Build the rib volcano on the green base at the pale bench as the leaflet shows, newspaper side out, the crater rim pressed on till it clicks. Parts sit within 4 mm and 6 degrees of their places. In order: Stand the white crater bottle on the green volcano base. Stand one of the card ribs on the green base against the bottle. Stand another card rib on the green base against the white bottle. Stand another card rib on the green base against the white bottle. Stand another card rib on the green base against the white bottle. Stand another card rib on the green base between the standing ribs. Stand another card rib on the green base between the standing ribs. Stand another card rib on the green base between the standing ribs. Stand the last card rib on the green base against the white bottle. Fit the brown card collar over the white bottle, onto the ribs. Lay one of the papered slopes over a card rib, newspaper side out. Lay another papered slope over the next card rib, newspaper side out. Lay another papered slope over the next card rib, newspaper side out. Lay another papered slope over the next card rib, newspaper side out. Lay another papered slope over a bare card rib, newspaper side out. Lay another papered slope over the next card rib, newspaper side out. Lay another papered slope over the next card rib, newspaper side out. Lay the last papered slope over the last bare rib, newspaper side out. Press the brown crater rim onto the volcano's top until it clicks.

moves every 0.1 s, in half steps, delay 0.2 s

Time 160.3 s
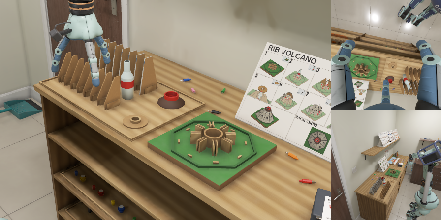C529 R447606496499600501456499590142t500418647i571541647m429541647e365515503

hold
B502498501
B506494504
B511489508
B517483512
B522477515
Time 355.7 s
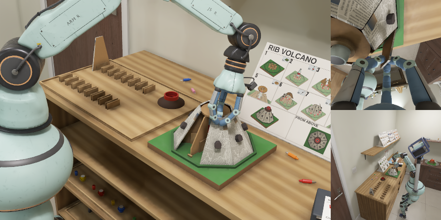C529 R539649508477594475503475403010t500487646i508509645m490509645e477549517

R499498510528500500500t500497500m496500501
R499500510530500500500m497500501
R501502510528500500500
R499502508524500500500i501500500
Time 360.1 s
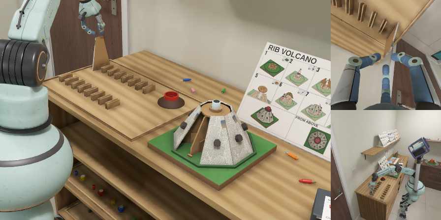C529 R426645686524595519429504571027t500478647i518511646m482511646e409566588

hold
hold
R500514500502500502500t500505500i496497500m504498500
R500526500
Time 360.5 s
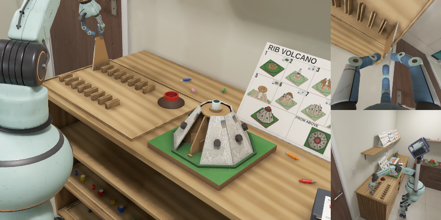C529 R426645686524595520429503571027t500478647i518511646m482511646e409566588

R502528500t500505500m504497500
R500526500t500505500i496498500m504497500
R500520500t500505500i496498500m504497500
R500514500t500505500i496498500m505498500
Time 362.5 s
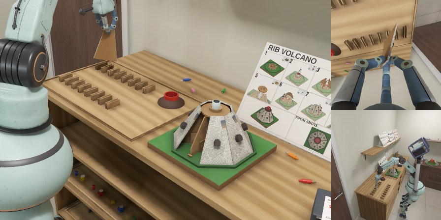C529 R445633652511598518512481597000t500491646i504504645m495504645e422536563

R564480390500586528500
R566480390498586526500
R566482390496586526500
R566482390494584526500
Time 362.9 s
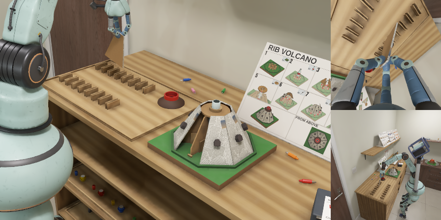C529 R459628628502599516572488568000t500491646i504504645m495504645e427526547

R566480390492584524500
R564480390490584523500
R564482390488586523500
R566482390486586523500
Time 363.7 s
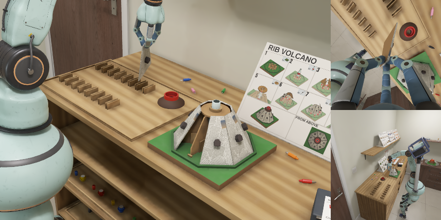C529 R486619579483598511582521447000t500491645i504504645m495504645e433520527

R566482388477584520500
R566482388473584518500
R566482390471582518500
R566484388471582518500
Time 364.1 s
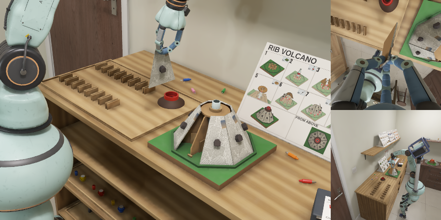C529 R500615555474596509530517406000t500491645i504504645m495504645e440521522

R566492388469580518500
R566504388467580518500
R563530396467576516500
R557556406467568514500
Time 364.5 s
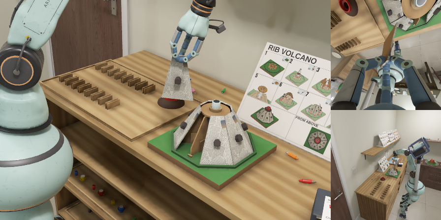C529 R512613533466594507475498403000t500491645i504504645m495504645e449525518

R543580429473550510500
R529592454482532505500
R518588475490518501500
R509574489496508500500
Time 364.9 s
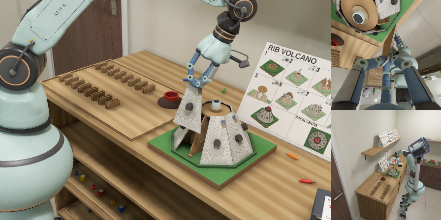C529 R523629514459591505434474429000t500491645i504504645m495504645e468538511

R502560496498502500500
R500542500
R500524500
hold
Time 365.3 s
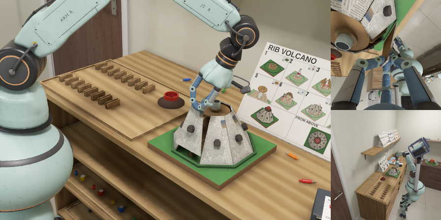C529 R524642513458591505432472432000t500491645i504504645m495504645e473544511

R500500500
hold
hold
R500504500498502500500
R498510500
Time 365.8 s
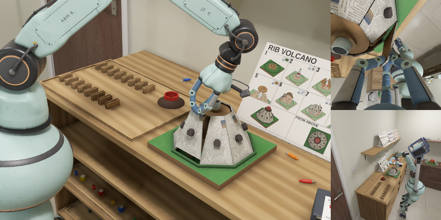C529 R524643513459591504432473432000t500491645i504504645m495504645e473544511

R498512500500502500500
R500512500
R502514500
R500514502
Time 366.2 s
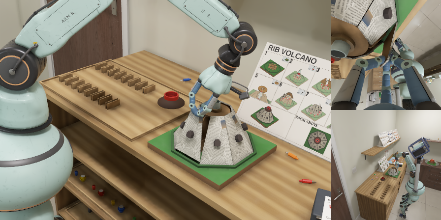C529 R523645513459591504431472433000t500491645i504504645m495504645e474544511

R500514502
R500512500
Rm538477456
R500510496
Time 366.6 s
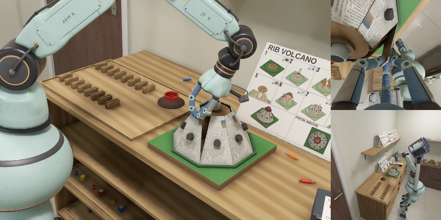C529 R523647513459591505431472433000t500491645i504504645m495504645e475546511

hold
hold
R498504498498498500500
R496500502496496498500
R493498508496496496500
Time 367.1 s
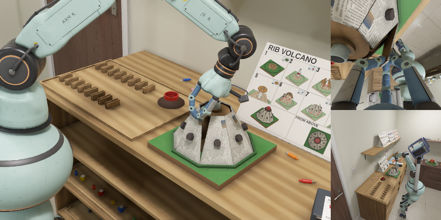C529 R523648513459591504431472433000t500491645i504504645m495504645e474545512

R491496509496498496500
R496496506496498498500
hold
R500500500500500500500
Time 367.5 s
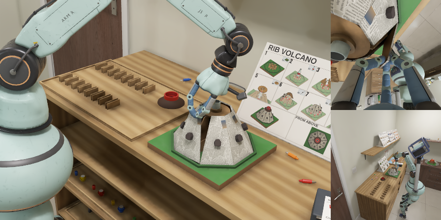C529 R522647515462592501432472432000t500491645i504504645m495504645e472543513

R500500500
hold
hold
R498500498502500498500
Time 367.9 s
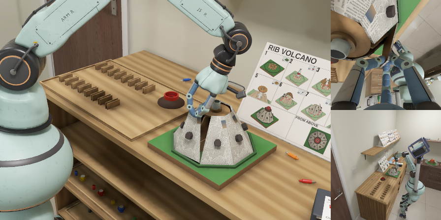C529 R522647515462592500432472432000t500491645i504504645m495504645e472543513

R494502498
R498502496504500500500
R502504494504502502500
R507506492504502502500
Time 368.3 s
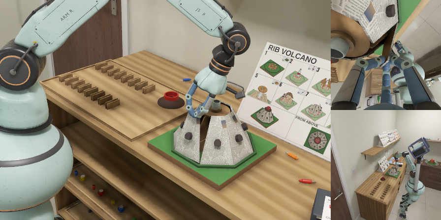C529 R522647514462593502432474432000t500491645i504504645m495504645e472543513

R506506494504502504500
R504506496504500504500
R502506496
hold
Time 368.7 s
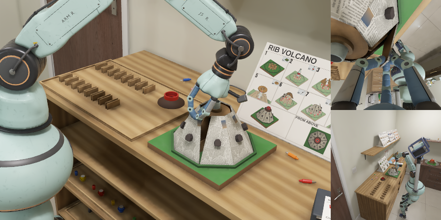C529 R523648513460592505432474432000t500491645i504504645m495504645e474544511

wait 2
Rt500519489i478486482m523486482
R498502498t500499500i499500500m501500500
Rt500498500i502501500m498501500
Rt500496500i503502500m497502500
R506500504502502498500t500490500i510505500m491505500
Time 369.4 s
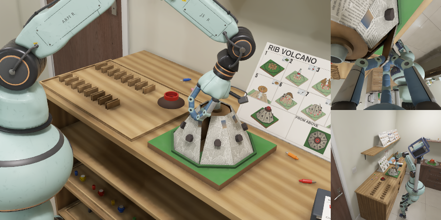C529 R523648512460591505432474431002t500489646i506505646m494505646e474545511

R513498511504502494500t500488500i510505500m490504500
R513498513513500489500t500493501i509504501m491504501
R509498511519498481500t500499501m495502501
R508498507519500479500
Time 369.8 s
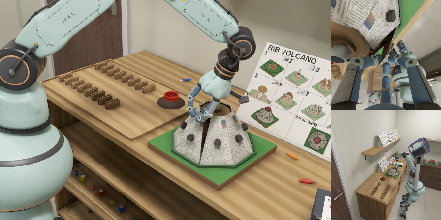C529 R525648514462592508431478431022t500478646i514510646m485509646e474544510

R508500507519500479500i502500500
R508500507517500481500m499500500
R506496506515500487500
R502482504509500493500
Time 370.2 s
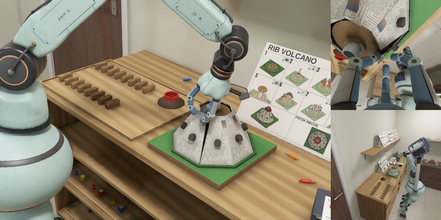C529 R527648516477595522429499429026t500479647i518511646m482511646e469539508

R502468500
R500460498
R500462500
R500476500
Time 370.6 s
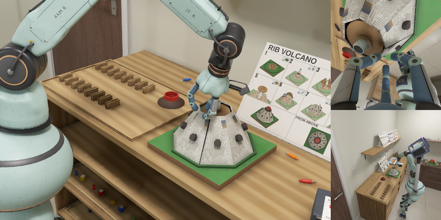C529 R528643517482595527430506429026t500479647i519511646m482511646e466536507

hold
R500500500
hold
R500498504t500494499i505503500m495503500
